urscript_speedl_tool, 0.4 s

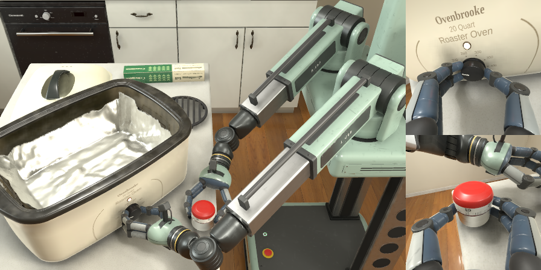R 8 885 694, -28 28 -92, -96 -1 29, 55, tips 0 -36 145, 12 36 146, -12 36 146. L -168 857 674, -74 23 63, 67 25 70, 34, tips 0 26 144, 12 -26 146, -12 -25 146. Camera 921, 0 66 75, 100 -1 0

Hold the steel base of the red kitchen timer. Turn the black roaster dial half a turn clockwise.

speedl(in_tool([0.000, -0.001, 0.001, 0.00, 0.00, 0.00]), a=5) # right
rq_move(174) # right
set_thumb([0.000, 0.000, 0.000]) # right
set_index([0.000, 0.000, 0.000]) # right
set_middle([0.000, 0.000, 0.000]) # right
speedl(in_tool([-0.003, 0.000, 0.000, 0.30, 0.06, 0.92]), a=5) # left
rq_move(215) # left
set_thumb([0.000, 0.000, 0.000]) # left
set_index([0.000, 0.000, 0.000]) # left
set_middle([0.000, 0.000, 0.000]) # left
